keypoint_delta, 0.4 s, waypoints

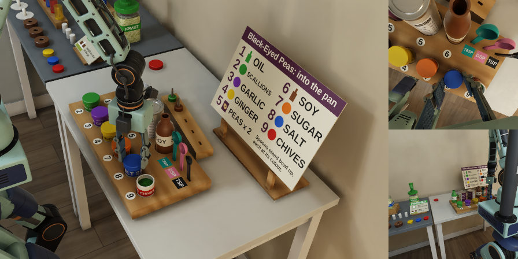R -117 864 875, 0 100 0, 94 0 -34, 52. Base. Camera 951, 3 65 76, 100 -5 0

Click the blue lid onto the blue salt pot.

R499501501485500505516500494 B500500500
